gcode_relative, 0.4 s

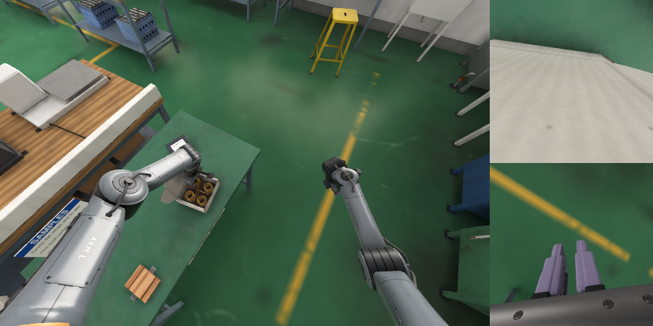R 504 -435 900, -17 -40 -90, -95 -16 26, 16. L 573 257 870, 6 15 -99, 92 -39 0, 44. Base. Head 0 63. Camera 223 0 1745, 45 0 -89, 0 -100 0

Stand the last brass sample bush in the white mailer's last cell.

T2 G91 G1 X0.4 Y0.3 Z-19.1 A-0.1 B0.1 C0.0 S59.3
